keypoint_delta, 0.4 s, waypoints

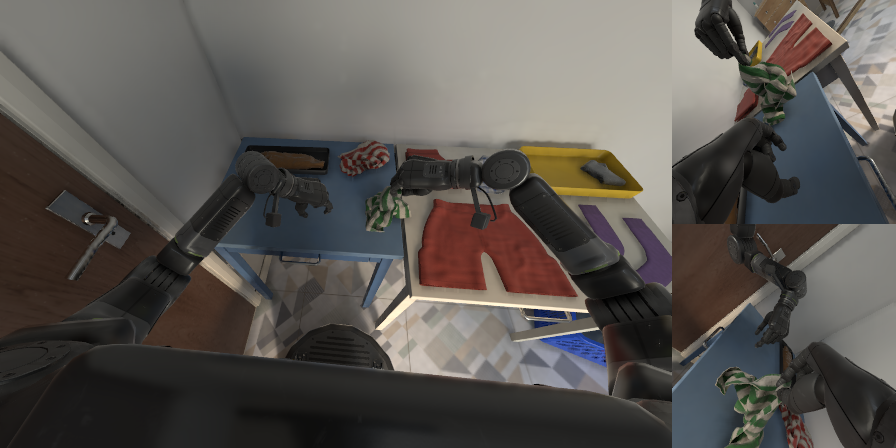R 148 429 369, -28 90 34, -93 -34 13, 0, tips 11 41 123, 17 49 123, 6 45 63, -10 43 56, -22 41 51. L -60 520 376, -1 99 17, -98 2 -18, 28, tips 15 -17 125, 15 -76 125, 6 -43 74, -10 -40 67, -22 -39 60. Base. Head 5 55. Camera 1373, 0 84 54, 100 0 0

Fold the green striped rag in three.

R501478513484491511486488511t505512495i501492496m500500500r500500500l500500500 L500500500504500501495500499t500500500i500500500m500500499r500500499l500500500
